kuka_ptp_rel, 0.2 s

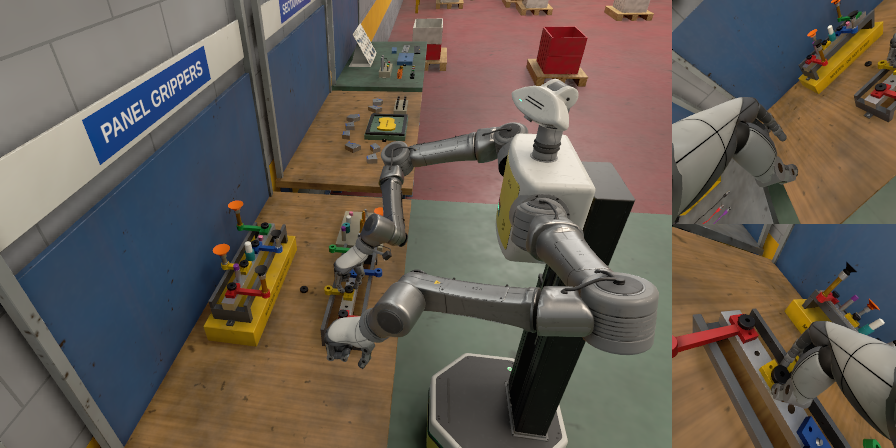R joints 73 25 -92 105 31 -64 84, 582 111 110, 0 0 -100, 88 48 0, 16, tips 15 28 133, 16 73 135, 7 47 80, -11 43 71. L joints 92 117 -101 121 95 -40 11, 502 552 333, 0 0 -100, -98 20 0, 26, tips 14 -21 134, 16 -80 136, 7 -47 80, -11 -44 71. Torso joints 843. Base. Camera 378 1151 1134, 18 -79 -58, -98 -18 -5

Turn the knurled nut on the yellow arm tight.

R: GRIP(0.0)
R: SET_thumb({thumb_x 4.8, thumb_y 27.8, thumb_z -14.5})
R: SET_index({index_x 5.6, index_y -26.7, index_z -15.4})
R: SET_middle({middle_x 1.0, middle_y -0.1, middle_z -2.8})
R: SET_ring({ring_x 0.0, ring_y -1.1, ring_z -1.9})
L: GRIP(26.3)
